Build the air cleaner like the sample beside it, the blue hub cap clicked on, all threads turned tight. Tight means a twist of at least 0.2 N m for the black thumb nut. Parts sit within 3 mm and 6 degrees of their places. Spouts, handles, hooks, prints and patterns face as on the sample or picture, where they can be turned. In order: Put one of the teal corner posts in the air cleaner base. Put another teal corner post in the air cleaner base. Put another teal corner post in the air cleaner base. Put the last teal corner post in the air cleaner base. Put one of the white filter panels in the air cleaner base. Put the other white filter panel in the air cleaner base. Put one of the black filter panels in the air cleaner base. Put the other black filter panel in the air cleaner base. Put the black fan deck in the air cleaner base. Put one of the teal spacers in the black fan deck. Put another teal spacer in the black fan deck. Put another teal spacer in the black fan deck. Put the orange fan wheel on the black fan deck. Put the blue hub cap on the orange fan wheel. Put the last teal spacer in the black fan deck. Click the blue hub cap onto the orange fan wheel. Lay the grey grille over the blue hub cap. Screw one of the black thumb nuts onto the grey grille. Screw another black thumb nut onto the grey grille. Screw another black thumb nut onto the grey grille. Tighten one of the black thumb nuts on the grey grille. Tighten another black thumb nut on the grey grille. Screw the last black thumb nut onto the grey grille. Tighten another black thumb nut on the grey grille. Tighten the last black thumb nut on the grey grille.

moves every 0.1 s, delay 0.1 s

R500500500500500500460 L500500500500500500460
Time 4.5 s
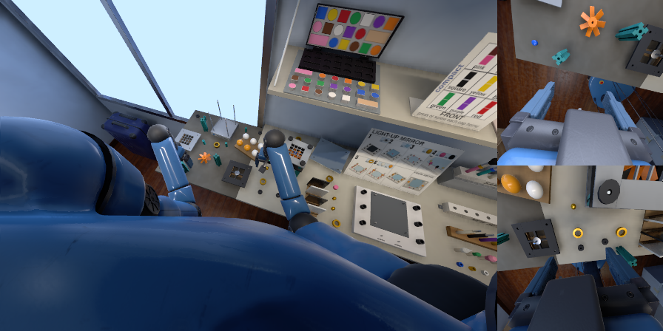C563 R522681342500600500596500474094e545642268 L415681347500600500597500474094e445648277

R505501494501499500460 L498501502501498500460
R512502485503498499460 L495503505502494499460
R520505475505498499500 L492505508504489499500
R527507467507497498465 L489507511506485499461
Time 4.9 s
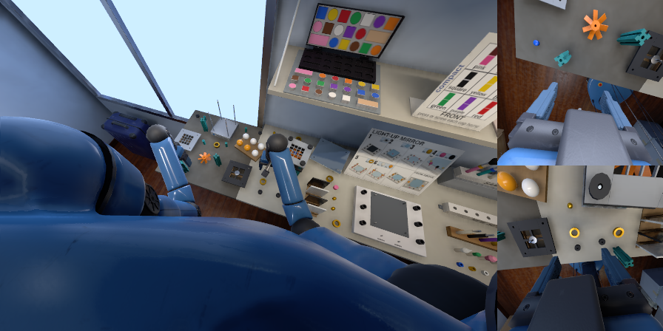C563 R527683336501600504597500476064e548645259 L413683349501600503598500483068e444647277

R531508462508496498500 L488508513507483500500
R531509461508496498500 L488509513507483500500
R530511462507496498500 L488510513507483500500
R530513463507496498500 L488511513507483501500
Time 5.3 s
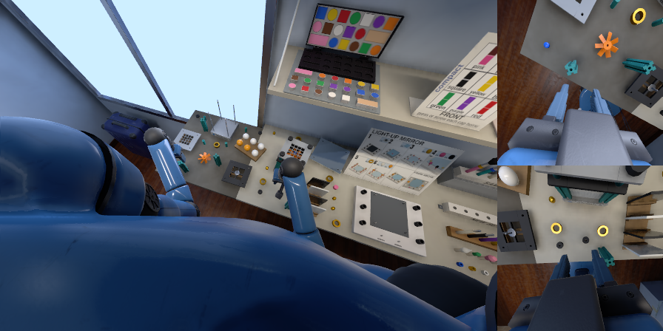C563 R540687320503599516598500482043e555649234 L407687355499599514600500509044e443647278

R528516467507496498500 L488513511507483501500
R524520470507496498500 L489515510507483502500
R518520478506497499500 L492516508506484502500
R510517488504498499500 L495516505506485502500
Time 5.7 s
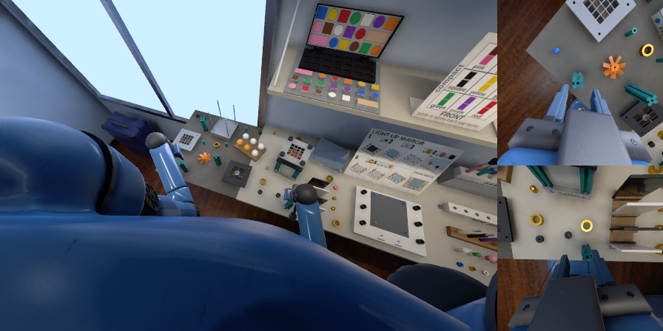C563 R551695307503596527599500488043e557646212 L403693359492597522594500534044e444648276

R504512495502499499500 L496513503505488502500
R501506499501500500500 L498510502503492502500
R500502500 L499505501502495501500
L500502500
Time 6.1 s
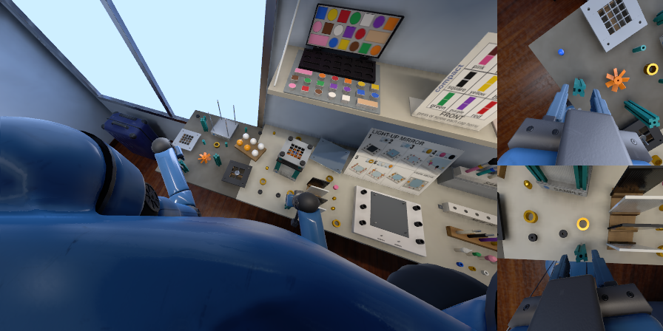C563 R552698306503596529599500488043e557645209 L401698360487596526588500547044e445648274

R500500500
hold
hold
R500512500 L500512500
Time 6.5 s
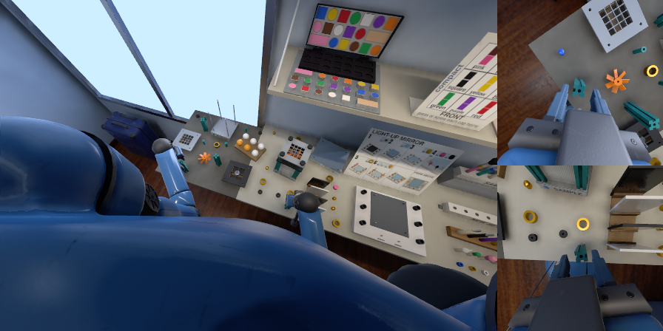C563 R552698306503596529599500488043e557645209 L401698360487596526588500547044e445648274

R500524501 L500524500
R500524500501499500500 L500524500
R500517500 L500517500500500501500
R500509499 L500508500
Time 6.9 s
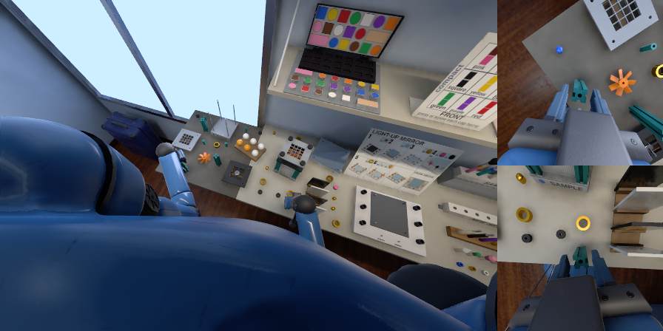C563 R552708306503595530599500489043e557645209 L401707360486596526588500547044e446648273

hold
hold
R500500500500500500460 L500500500500500500460
R500500500500500500460 L500500500500500500460
R500499501500500500460 L500500500500500500460
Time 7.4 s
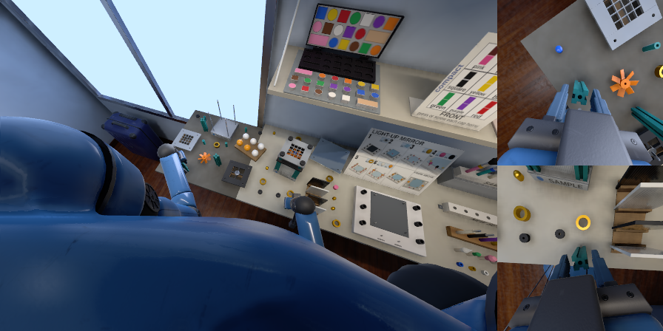C563 R552708306503595530599500489043e557645209 L401708360486596526588500547043e446648274

L500500500500500500463
R500500500500500500460
hold
hold
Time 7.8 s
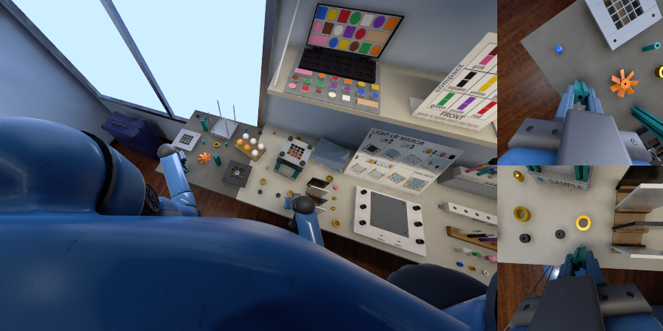C563 R552708306503595530599500489025e557645209 L401708360486596526588500547025e446648274

hold
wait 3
R500493500 L500493500
R500484500 L501484500500501500500
R495475505 L506474504500505500500
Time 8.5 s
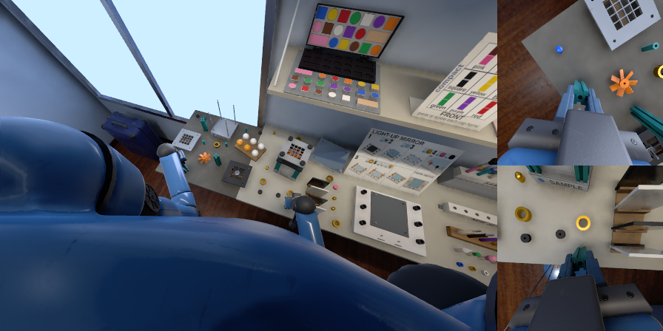C563 R552705306503595530599500489025e557645209 L402705360486596526589500546025e446648273

R489470510500501500500 L513468508500510500500
R482468518 L522467514500514500500
R476470525 L530469519500515500500
R472474529 L534472522500515500500
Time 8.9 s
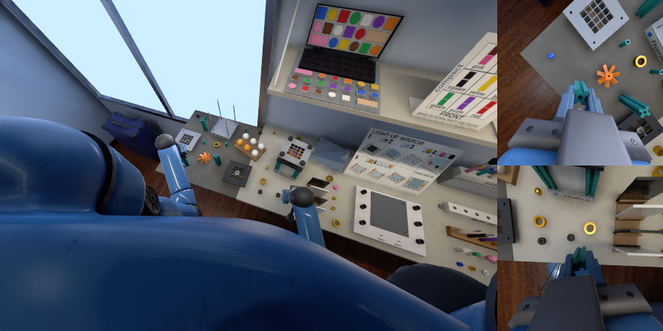C563 R545692313504595530599500488025e558647218 L411691366491595528596501529025e446648276

R471477530500501500500 L535474523500516499500
R470478529 L536476523500516499500
R470479528 L536477522500515500500
R475483524 L530481518500512500500
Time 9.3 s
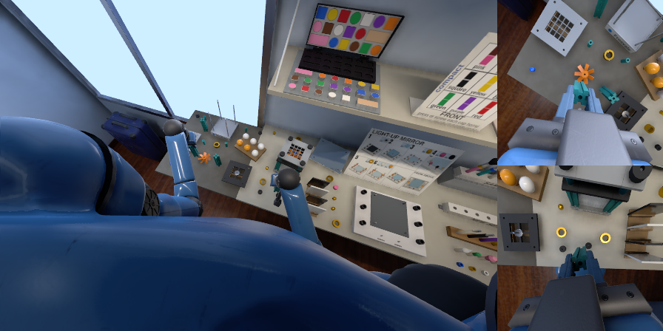C563 R531682326504595529599500487025e554649236 L427680376497596529600501506025e446646284

R482488518500501500500 L522487513500509499500
R490493509 L512493506500505499500
L504497501500502500500
hold
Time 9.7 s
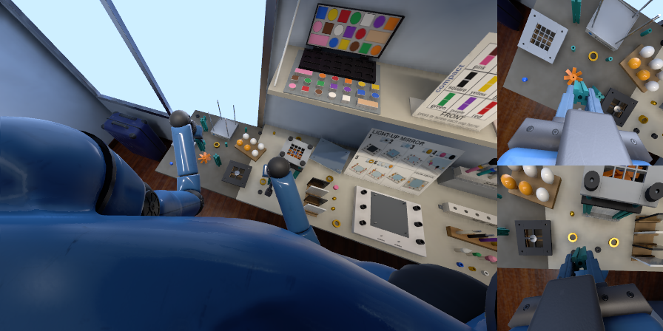C563 R526679330505596529599499486025e551648243 L433677379501596529600500497025e446645287

hold
hold
hold
B500502499
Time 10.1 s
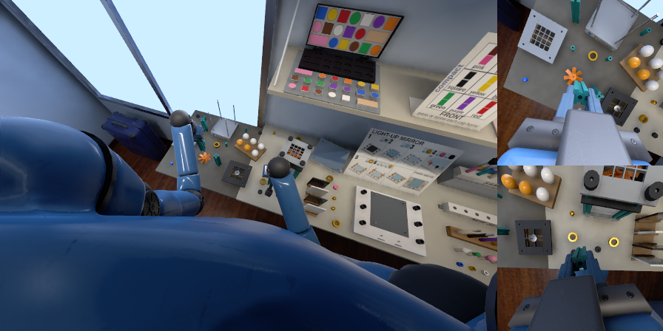C563 R526679331504595529599500486025e551648243 L433676380501596529600500497025e446645288

B502507498
B504515495
B505523492
R497500502 B506531489
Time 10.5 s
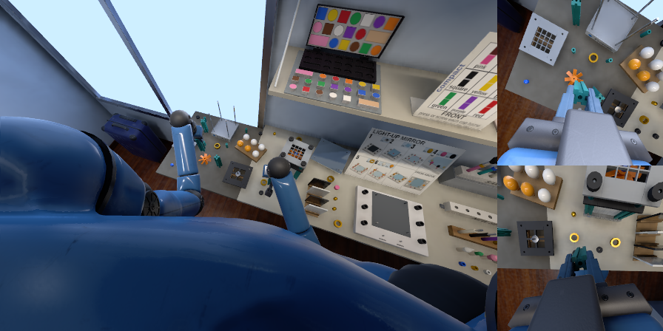C562 R526679331504595530599500486025e550648243 L432676380500596529600501497025e445645288

B508538487
B510544485
B511549483
B512553481
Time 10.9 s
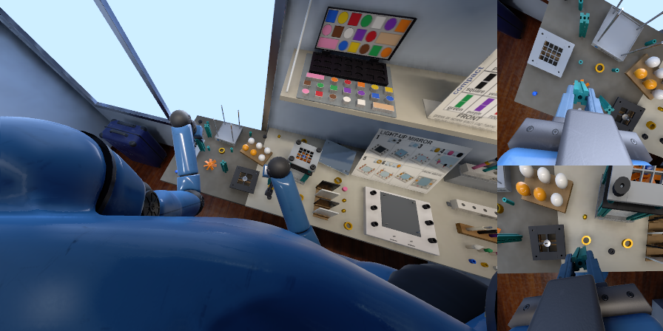C563 R526679331504595530599500486025e551648243 L433676380501596529600500497025e446645288

B513557480
B514560479
B515561478
B515562478
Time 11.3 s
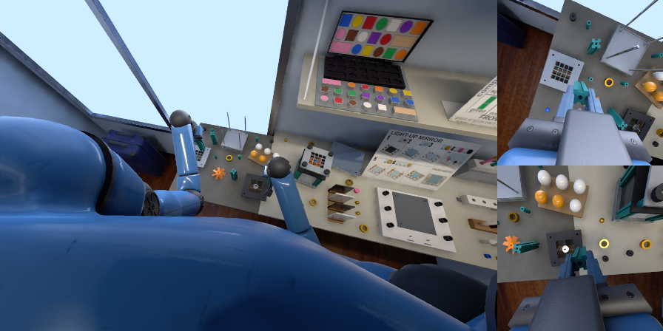C563 R526679331504595530599500486025e551648243 L433676380501596529600500497025e446645288

B514562479
B513560479
B513558479
B513555481
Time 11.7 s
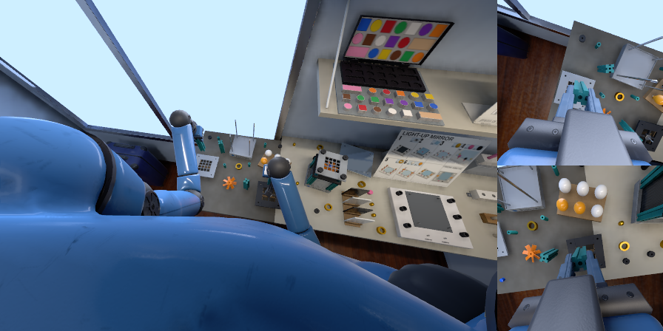C563 R527679330505595529599499486025e552648243 L433677379501596529600500497025e447645287

B512551482
B510545484
B509539486
B507533488
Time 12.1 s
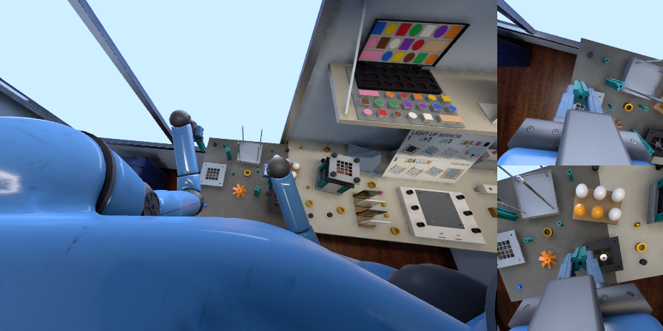C563 R527679330505596529599499486025e552648242 L433677379501596529600500497025e447645287

B505526491
B504519494
B503511496
hold
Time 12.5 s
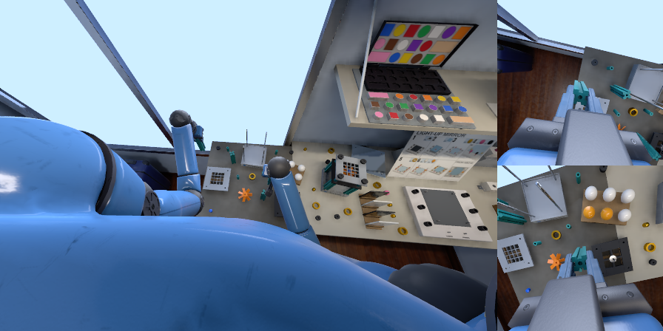C563 R527679330505595529599499486025e552648243 L433677379501596529600500497025e447645287

hold
hold
hold
hold
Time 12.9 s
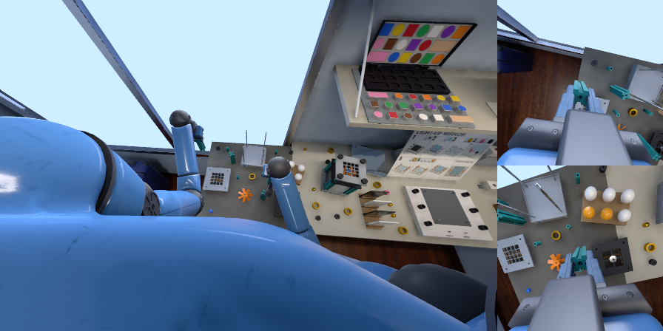C563 R526679331504595529599500486025e551648243 L432676380500596529600501497025e445645288

hold
hold
hold
hold
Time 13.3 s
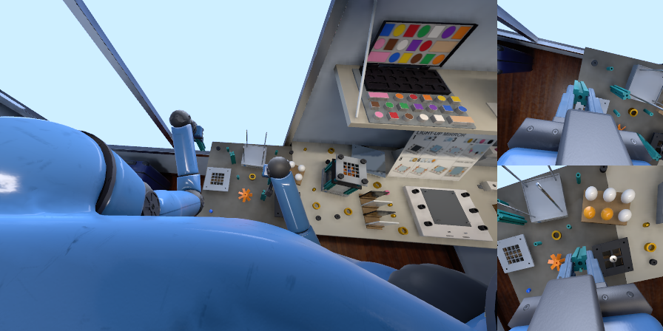C563 R527679330505595529599499486025e552648243 L433677379501596529600500497025e447645287

hold
R494493507
R486486516
R479479524
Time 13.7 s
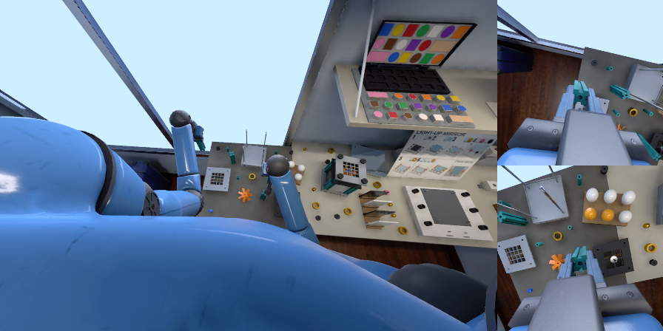C563 R523676334504595530599500486025e549648248 L432676380500596529600501497025e446645288

R475476530
R474474533
R473473533
R473473532
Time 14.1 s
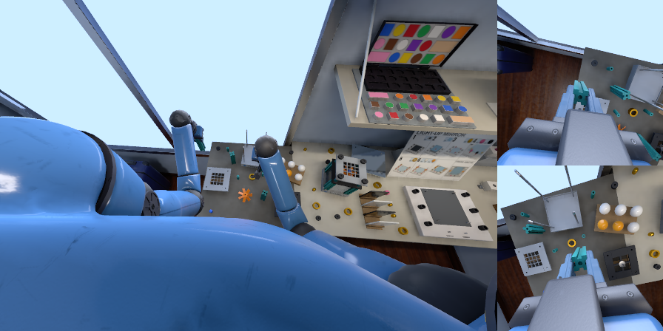C563 R512665347505596529599499486025e541642265 L433677379501596529600500497025e446645287

R474474531
R473476532
R472478533
R473482532
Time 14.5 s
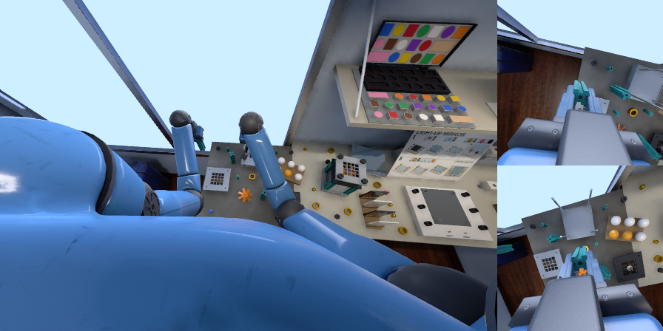C563 R500654362505596529599499486025e531632281 L433676380500596529600500497025e446645288

R476487530
R483497521501501501500
R490505511
R496506504500500500500
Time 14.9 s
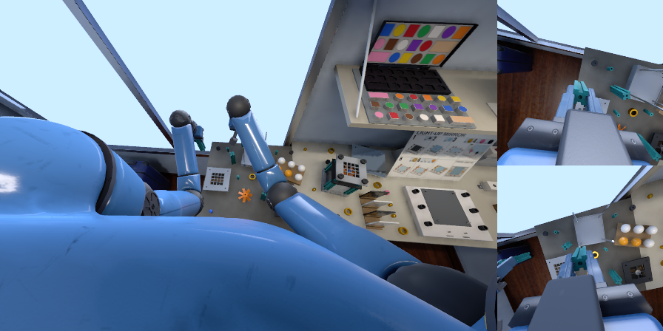C563 R492653371505595529599500485025e525625288 L433677379501596529600500497025e447645287

R500502501
hold
hold
hold
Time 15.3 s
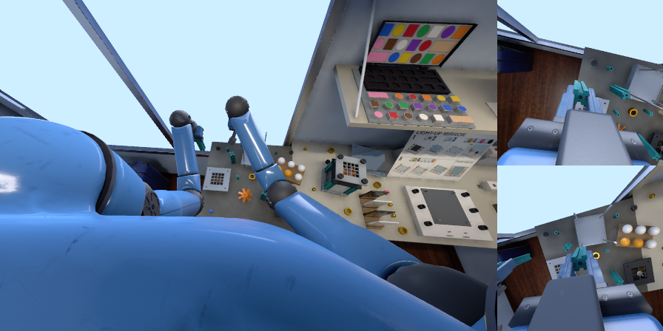C563 R491653372505596529599500485025e525624289 L433676380501596529600500497025e446645288

R499505501501500501500
R499510501501499501500
R500510500
R500508500
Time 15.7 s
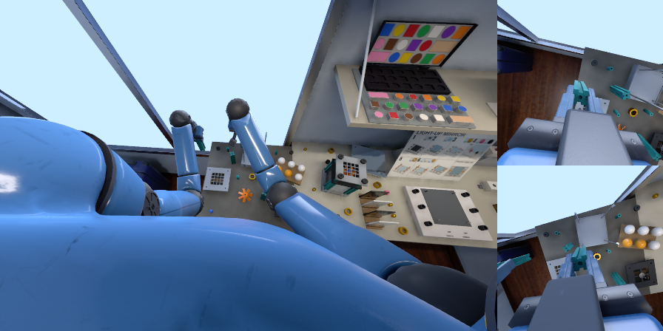C563 R491657372504595530599501486025e526625288 L433677379501596529600500497025e446645288

R500508500
R500507500
R500507500
R500507499
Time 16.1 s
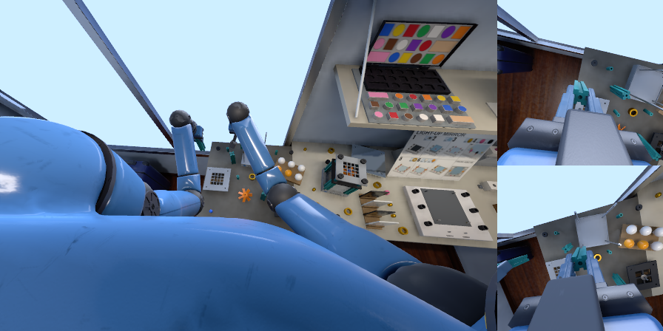C563 R491660373504595530599501486025e526626287 L433677379501596529600500497025e446645288

R500504499
hold
hold
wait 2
R500511500
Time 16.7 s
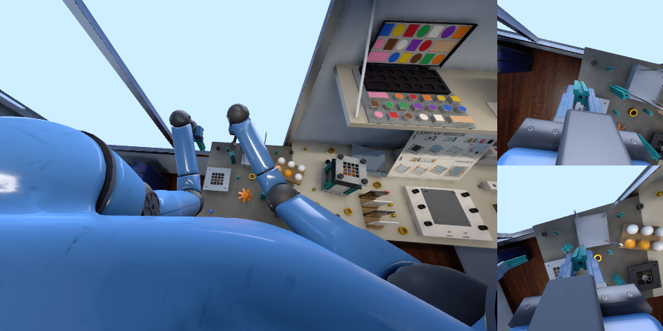C563 R491661372504595530599501486025e526626287 L433677379501596529600500497025e446645288

R500525500
R501540500
R501550500
R501555500
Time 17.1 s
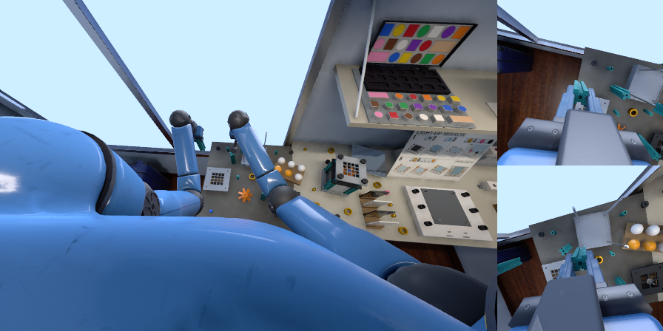C563 R491675373504595530599500486025e527628285 L433677380501596529600500497025e446645288

R500553500
R500543500
R500532500
R500520500
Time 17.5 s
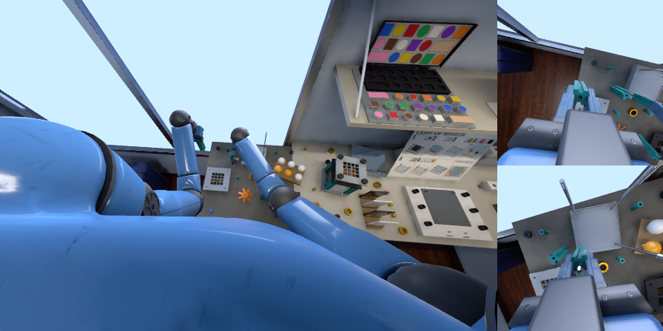C563 R491696373504595530599500486025e527627286 L433677379501596529600500497025e446645287

R500511499
R500505499
R500502499
hold
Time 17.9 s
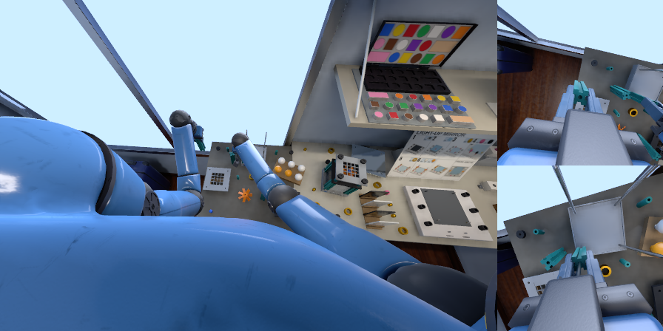C563 R491701373504595530599501486025e526627287 L433677380501596529600500497025e446645288

hold
R500500500500500500516
hold
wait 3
R500500500
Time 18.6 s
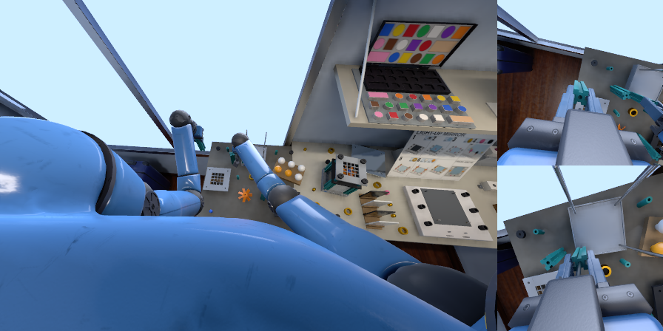C563 R491701373504595530599500486036e526627287 L433677380501596529600500497025e446645288

hold
hold
R500490499 L510494502
R500479499 L521489506500501500500
R500470500 L531483510500502500500
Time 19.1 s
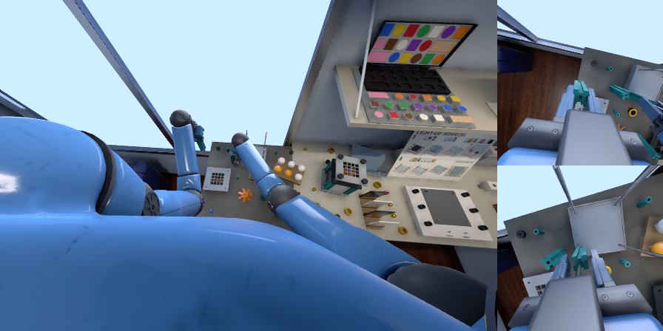C563 R491698373504595530599501486041e527628285 L436675380501596529600500497025e447645289

R501464500 L539480512500502500500
R500460500 L542479513500502500500
R501462498500499500503 L542479512500502500500
R503470493500494500500 L542479513500502499500
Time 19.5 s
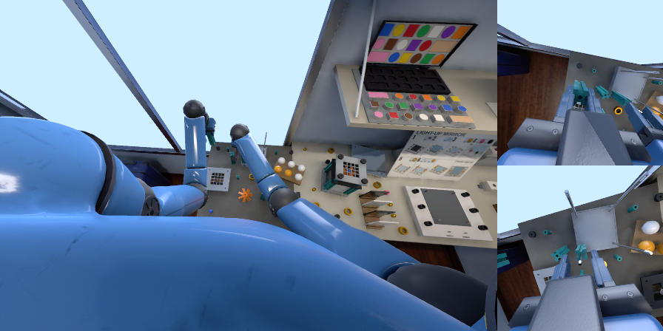C563 R491682372503595530599501487041e527629284 L452667386501596529600501494025e452642297

R507481485500488500500 L542480513500502499500
R512492476500484500500 L542480513500502500500
R515499471499483499500 L542480512500502500500
R515504469499482499500 L543481512500503500500
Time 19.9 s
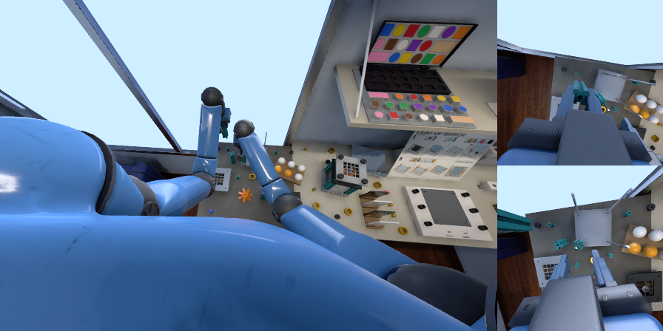C563 R495675365498595530600501506044e534636276 L471658392502596529600501491025e459637306

R515506469500482500500 L543484513
R515508469500482500500 L541488513501502499500
R514510470500482500500 L537493512501502499500
R514511470500482500500 L526501508
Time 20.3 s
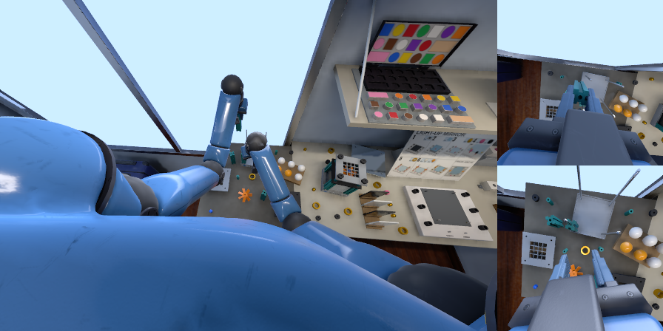C563 R502677351490595529594500533044e541643263 L489652398503596529599500487025e467632313

R514511470500482499500 L515506504500501500500
R513512470499482499500 L506506501
R514513470499482500500 L501503500
R514513470500482500500
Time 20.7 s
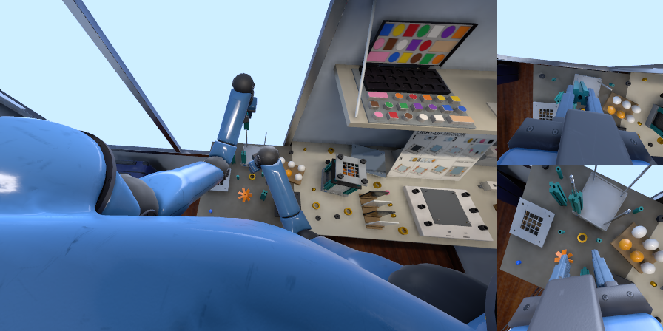C563 R508683338483595524582500558044e548647250 L495654400504596529599501486025e469631314

R514514470500482500500
R514516472500482500500
R513518473500482499500
R511519476500483499500
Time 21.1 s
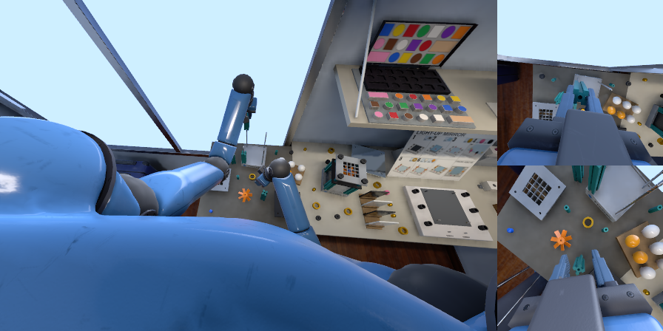C563 R514688327477595520565500576044e553648241 L495654400504596529599500486025e469631314

R509519480500485500500
R506517487500488500500
R503513493500492500500
R501507498500496500500
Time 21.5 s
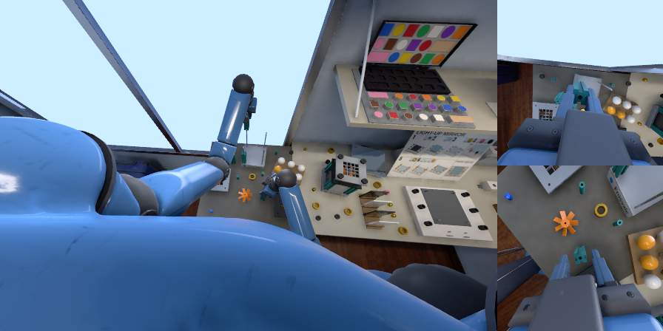C563 R518697318473595514545499589044e555649233 L495654400504596529599500486025e469631314

hold
R500500500
hold
hold
R500512499 L500503499
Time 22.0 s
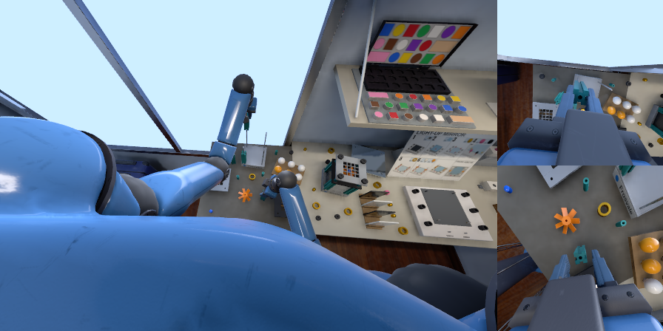C563 R518699318473595513543499590044e555649233 L495654400504596529599500486025e469631314

R501523498499500499500 L499507499
R501522498 L499509500
R500516499500500500460 L500508500
R500509499500500500460 L500507500
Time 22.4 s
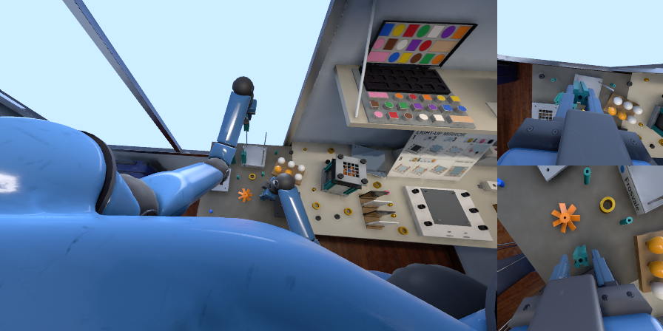C563 R519707317474596512543500590044e555649233 L495657400504596529599500486025e468632313

R500503500500500500460 L500507500
R500499500 L500507499
R500499500500500500460 L500507499
hold
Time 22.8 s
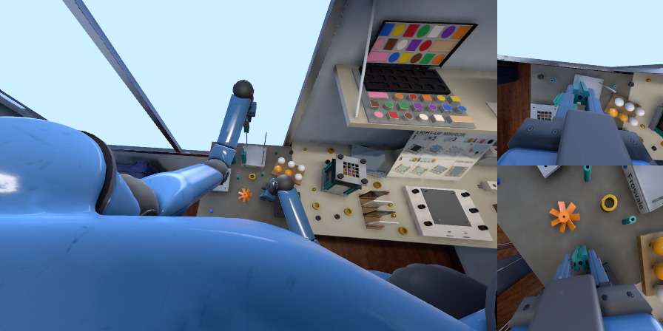C563 R519708317474596512543500590026e555649233 L495661400504596529599500486025e468632312

L500501500
hold
hold
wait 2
L500511499
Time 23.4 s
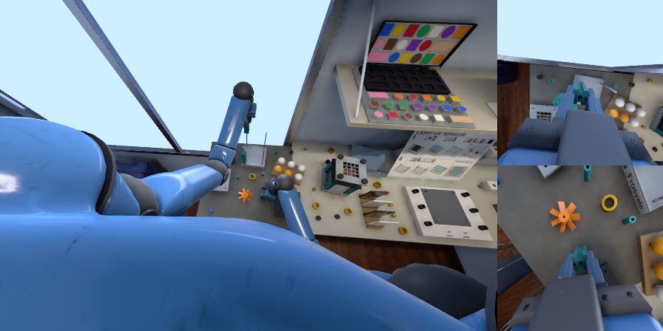C563 R519708317474596512543500590025e555649233 L495661400504596529599500486025e468633312

L500525499
L500539500
L500549500
L500555499
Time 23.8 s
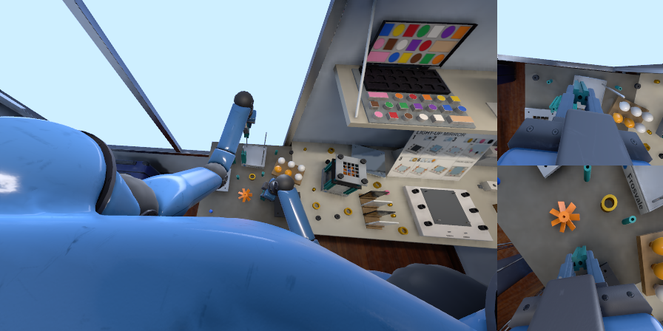C563 R519708317474596512543500590025e555649233 L495678400503596529599501486025e467635308

L500553499
L500544499
L500533499
L500520500
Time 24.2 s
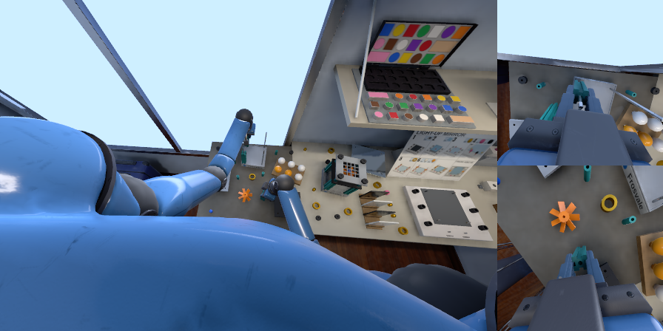C563 R519708317474596512543500590025e555649233 L495697400504596529599500486025e467636307

L500510500
L500505500
hold
L500500500
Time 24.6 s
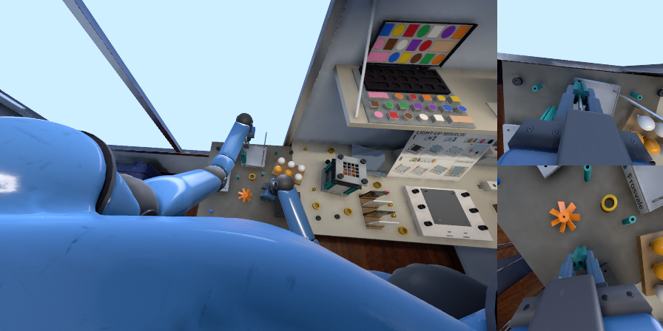C563 R519708317474596512543500590025e555649233 L495701400504596529599500486025e467635308

hold
hold
L500501500500500500516
hold
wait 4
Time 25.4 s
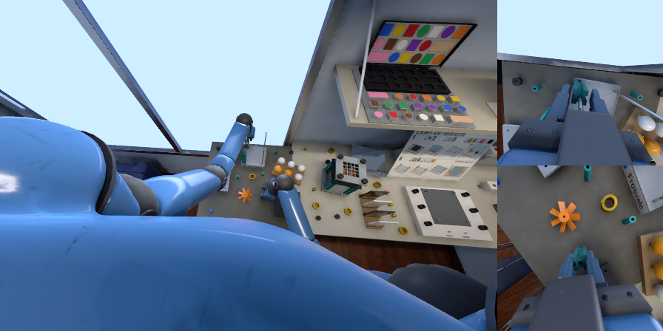C563 R519708317474596512543500590025e555649233 L495701400504596529599500486041e467635308

hold
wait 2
R500492500 L500490500
R500484500500501500500 L500479500
R500478504500506500500 L500469500
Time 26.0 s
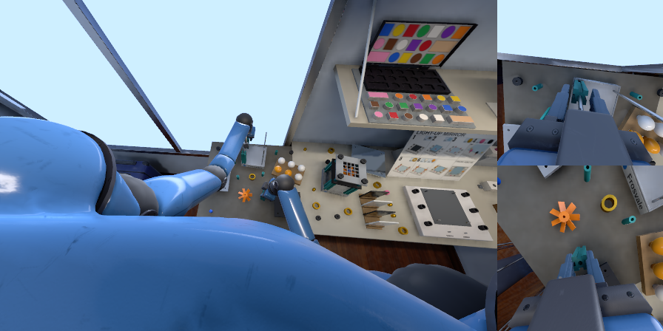C563 R519706317474596512543500590025e555649233 L495698400504596529599500486041e466636307

R500473509500512500500 L500463500
R500470515500516500500 L500460500
R500469521500518500500 L499460499500499500503
R500469524500518500500 L497461497500496500500
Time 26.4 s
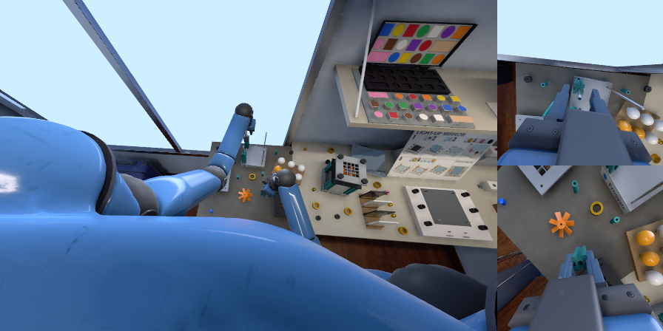C563 R519694322477596517559500580025e554649237 L495682400504596529599500486041e467635308

R500469525500518500500 L493463493500492500500
R500470525500518500500 L482476481500490500500
R500471525500518500500 L473493469499489500500
R499471526500518500500 L470512465499489500500
